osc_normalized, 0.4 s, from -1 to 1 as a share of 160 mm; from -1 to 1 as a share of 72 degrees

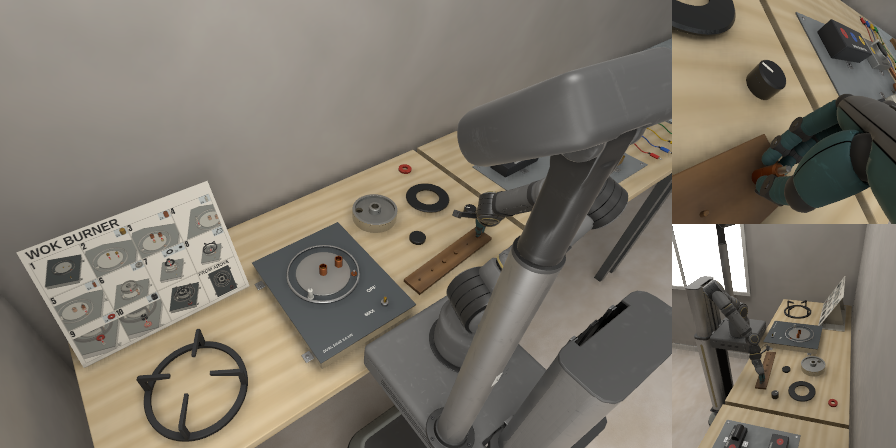R 306 -328 37, 0 0 -100, 50 -87 0, 9, tips 13 28 105, 20 48 105, 6 50 105. Base. Camera -193 494 938, 59 -39 -71, -55 -83 -1

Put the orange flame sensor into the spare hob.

[0.003, -0.002, 0.032, 0.000, 0.000, 0.000, 1.00, 0.004, 0.048, -0.020, -0.005, -0.024, -0.010, -0.006, -0.012, -0.010, 0.000, 0.000, 0.000]
